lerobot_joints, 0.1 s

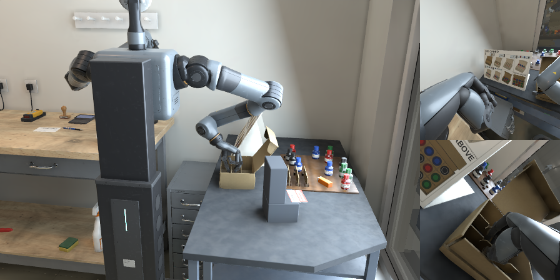R joints 15 74 -60 125 -148 105 -39, 245 -338 41, -19 -9 -98, 11 -99 7, 13, tips 17 32 124, 25 62 125, 6 61 125, -13 40 67. L joints 52 47 -34 136 74 -86 54, 420 -18 396, -26 -19 -95, -78 62 9, 0, tips 24 -44 80, 23 -47 124, 6 -44 75, -13 -40 67. Torso joints 772. Base. Camera -1327 -502 723, 93 16 -33, 17 -99 0
{"right_j1.pos": 14.9, "right_j2.pos": 74.3, "right_j3.pos": -60.2, "right_j4.pos": 125.4, "right_j5.pos": -147.9, "right_j6.pos": 104.8, "right_j7.pos": -39.2, "right_grip.pos": 14, "right_thumb_x.pos": 16.8, "right_thumb_y.pos": 32.0, "right_thumb_z.pos": 124.1, "right_index_x.pos": 24.8, "right_index_y.pos": 62.0, "right_index_z.pos": 125.2, "right_middle_x.pos": 5.6, "right_middle_y.pos": 61.3, "right_middle_z.pos": 124.9, "right_ring_x.pos": -13.1, "right_ring_y.pos": 40.1, "right_ring_z.pos": 66.5, "left_j1.pos": 52.0, "left_j2.pos": 47.3, "left_j3.pos": -34.0, "left_j4.pos": 136.3, "left_j5.pos": 73.9, "left_j6.pos": -85.9, "left_j7.pos": 54.4, "left_grip.pos": 0, "left_thumb_x.pos": 23.8, "left_thumb_y.pos": -44.3, "left_thumb_z.pos": 80.3, "left_index_x.pos": 23.5, "left_index_y.pos": -47.3, "left_index_z.pos": 123.8, "left_middle_x.pos": 5.6, "left_middle_y.pos": -43.7, "left_middle_z.pos": 75.1, "left_ring_x.pos": -13.1, "left_ring_y.pos": -40.1, "left_ring_z.pos": 66.9, "t1.pos": 772.0, "forward.pos": 0.0, "left.pos": 0.0, "turn_left.pos": 0.0}

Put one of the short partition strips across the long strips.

{"right_j1.pos": 15.1, "right_j2.pos": 74.9, "right_j3.pos": -59.9, "right_j4.pos": 126.2, "right_j5.pos": -147.3, "right_j6.pos": 105.2, "right_j7.pos": -39.2, "right_grip.pos": 14, "right_thumb_x.pos": 16.9, "right_thumb_y.pos": 31.7, "right_thumb_z.pos": 124.1, "right_index_x.pos": 25.3, "right_index_y.pos": 62.0, "right_index_z.pos": 125.2, "right_middle_x.pos": 5.6, "right_middle_y.pos": 61.4, "right_middle_z.pos": 124.8, "right_ring_x.pos": -13.1, "right_ring_y.pos": 40.1, "right_ring_z.pos": 67.0, "left_j1.pos": 52.0, "left_j2.pos": 47.3, "left_j3.pos": -34.0, "left_j4.pos": 136.4, "left_j5.pos": 73.9, "left_j6.pos": -85.9, "left_j7.pos": 54.4, "left_grip.pos": 0, "left_thumb_x.pos": 23.4, "left_thumb_y.pos": -44.1, "left_thumb_z.pos": 80.8, "left_index_x.pos": 23.4, "left_index_y.pos": -47.6, "left_index_z.pos": 124.3, "left_middle_x.pos": 5.6, "left_middle_y.pos": -43.8, "left_middle_z.pos": 75.4, "left_ring_x.pos": -13.1, "left_ring_y.pos": -40.0, "left_ring_z.pos": 66.8, "t1.pos": 772.1, "forward.pos": 0.0, "left.pos": 0.0, "turn_left.pos": 0.0}
